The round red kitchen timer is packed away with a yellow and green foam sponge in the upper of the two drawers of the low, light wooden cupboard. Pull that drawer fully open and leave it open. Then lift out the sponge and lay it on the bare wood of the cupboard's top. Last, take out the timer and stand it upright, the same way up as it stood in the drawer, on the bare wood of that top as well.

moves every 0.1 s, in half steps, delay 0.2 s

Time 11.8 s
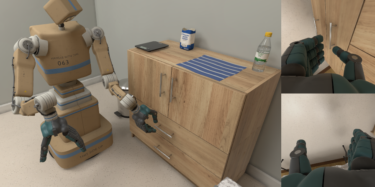C529 R403684436516598487590492544156t500404681i543593684m514593684r486593684l457593684e334654492 L518709522557579522561441553030t500529680i543474684m514474684r486474684l457474684e442659582

hold
hold
hold
R499500503 L499500503500500500500
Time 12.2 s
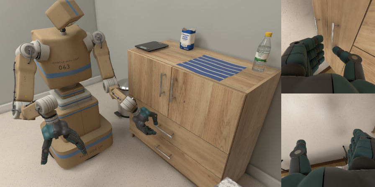C529 R404687436516598486590491544156t500404681i543593684m514593684r486593684l457593684e334659490 L518712522557579522561441553030t500529680i543474684m514474684r486474684l457474684e443666582

hold
L500500504
L509508509
L522518515
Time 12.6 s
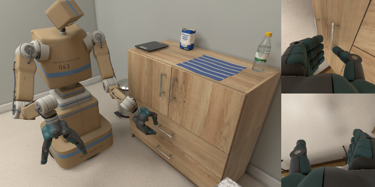C529 R404687436516598487590491544156t500404681i543593684m514593684r486593684l457593684e334659490 L518712522557579522561441553030t500529680i543474684m514474684r486474684l457474684e443666582

L533528523
L540536528
L544540531
L543540529498500501500
